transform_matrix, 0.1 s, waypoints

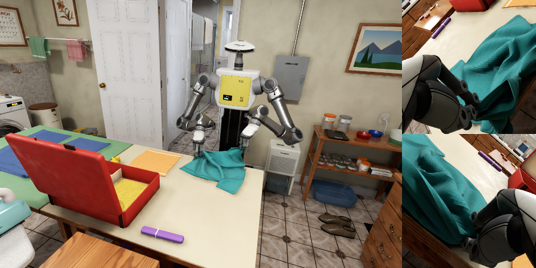R 531 -125 845, 16 2 -99, 98 12 16, 0, tips 20 57 130, 32 68 139, 9 74 143, -11 47 60. L 521 149 941, 0 0 -100, -92 39 0, 0, tips 19 -54 131, 29 -60 137, 5 -42 130, -11 -51 131. Base. Camera 1653 225 1497, -88 -27 -40, -31 95 4
right matrix: -0.119 0.981 0.156 0.531 0.993 0.118 0.016 -0.125 -0.003 0.157 -0.988 0.845; gripper: 0.000; thumb: 0.020 0.057 0.130; index: 0.032 0.068 0.139; middle: 0.009 0.074 0.143; ring: -0.011 0.047 0.060
left matrix: -0.387 -0.922 -0.005 0.521 -0.922 0.387 0.000 0.149 0.002 0.004 -1.000 0.941; gripper: 0.000; thumb: 0.019 -0.054 0.131; index: 0.029 -0.060 0.137; middle: 0.005 -0.042 0.130; ring: -0.011 -0.051 0.131
base: 0.000 0.000 0.000

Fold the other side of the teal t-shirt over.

right matrix: -0.124 0.983 0.132 0.509 0.992 0.123 0.017 -0.120 0.000 0.133 -0.991 0.845; thumb: 0.021 0.075 0.118; index: 0.019 0.034 0.126; middle: 0.004 0.034 0.124
left matrix: -0.388 -0.922 -0.002 0.514 -0.922 0.388 0.001 0.150 0.000 0.002 -1.000 0.943; thumb: 0.022 -0.079 0.117; index: 0.019 -0.032 0.125; middle: 0.006 -0.041 0.129; ring: -0.011 -0.052 0.131
